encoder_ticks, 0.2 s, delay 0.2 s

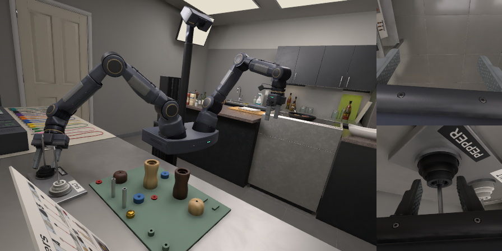R joints 103 36 -9 83 69 55 -123, 33 -743 914, 55 -35 -76, 54 84 0, 48. L joints -14 24 1 83 -20 79 20, 482 167 1139, 0 0 -100, 0 100 0, 110. Torso joints 573. Base. Camera 837 -842 1291, -67 70 -25, 70 70 11
3218,2462,1950,2988,2835,2671,650,48,1885,2325,2059,2996,1819,2941,2280,110,573,0,0,2048

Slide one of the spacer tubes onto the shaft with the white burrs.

3214,2423,1940,2993,2812,2690,684,48,1886,2325,2059,2997,1819,2941,2279,110,573,0,0,2048
